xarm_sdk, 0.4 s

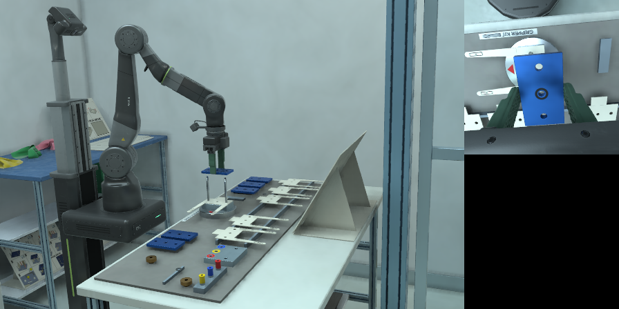R 418 82 167, -1 0 -100, 1 100 0, 55. Base. Camera 1189 -1470 585, -41 89 -21, 91 41 -4
arm.set_servo_cartesian([418.2, 82.3, 166.8, -180.0, -0.4, 179.6])
arm.set_gripper_position(427)
base.move(0.0, 0.0, 0.0)

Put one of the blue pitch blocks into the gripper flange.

arm.set_servo_cartesian([420.1, 62.8, 161.5, -179.7, -0.3, 179.6])
arm.set_gripper_position(350)
base.move(0.1, -0.1, 0.0)
